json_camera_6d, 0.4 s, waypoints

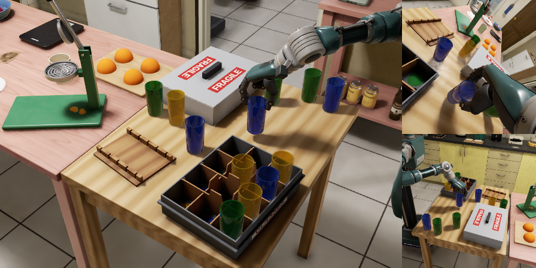R 155 -87 1221, 0 77 64, -87 -32 39, 45, tips 15 16 124, 24 76 125, 6 75 125, -10 40 62, -21 40 56. Camera 832, 0 -77 -63
{"arm": {"position": [0.155, -0.087, 1.221], "rotation": [-0.500, 0.551, -0.668, -0.866, -0.317, 0.386], "gripper": 0.045, "thumb": [0.015, 0.016, 0.124], "index": [0.024, 0.076, 0.125], "middle": [0.006, 0.075, 0.125], "ring": [-0.010, 0.040, 0.062], "little": [-0.021, 0.040, 0.056]}}

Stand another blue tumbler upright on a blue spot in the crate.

{"arm": {"position": [0.129, -0.101, 1.130], "rotation": [-0.624, 0.501, -0.599, -0.781, -0.394, 0.484], "gripper": 0.030, "thumb": [0.016, 0.029, 0.122], "index": [0.023, 0.068, 0.125], "middle": [0.006, 0.068, 0.123], "ring": [-0.010, 0.041, 0.058], "little": [-0.021, 0.040, 0.053]}}
